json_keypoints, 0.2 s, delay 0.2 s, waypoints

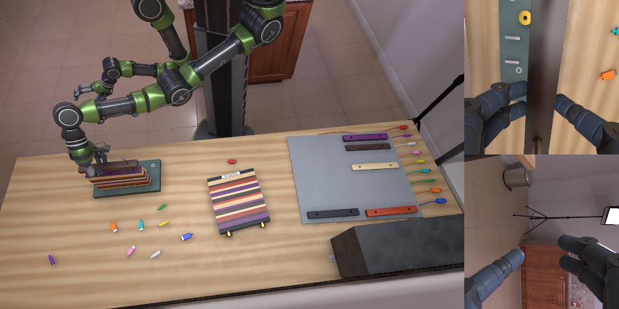R 359 -553 967, 62 -74 -26, 17 -20 97, 34, tips 0 -26 146, 12 25 146, -12 25 146. L 667 -199 1075, -4 0 -100, 91 41 -4, 22, tips 0 19 144, 12 -20 146, -12 -20 146. Base. Camera 899 387 1923, -45 -15 -88, -32 95 0
{"right": {"points": [284.7, -464.0, 998.4, 354.9, -547.2, 940.9, 364.1, -557.9, 993.4], "thumb": [0.0, -26.5, 145.8], "index": [11.5, 24.9, 146.5], "middle": [-11.5, 24.9, 146.5]}, "left": {"points": [671.9, -199.2, 1195.2, 685.7, -190.3, 1074.5, 647.4, -207.7, 1076.2], "thumb": [0.0, 19.1, 144.4], "index": [11.5, -20.2, 146.4], "middle": [-11.5, -19.9, 146.0]}, "base": [0.0, 0.0, 0.000]}

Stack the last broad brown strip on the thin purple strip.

{"right": {"points": [284.6, -464.2, 998.2, 354.8, -547.5, 941.1, 363.9, -558.1, 993.3], "thumb": [0.0, -26.1, 144.9], "index": [11.5, 24.5, 145.9], "middle": [-11.5, 24.5, 145.9]}, "left": {"points": [671.9, -198.6, 1159.3, 679.2, -192.9, 1038.9, 654.5, -204.1, 1039.9], "thumb": [0.0, 0.8, 137.3], "index": [11.5, -3.5, 140.4], "middle": [-11.5, -2.2, 139.1]}, "base": [-0.1, 0.3, 0.000]}
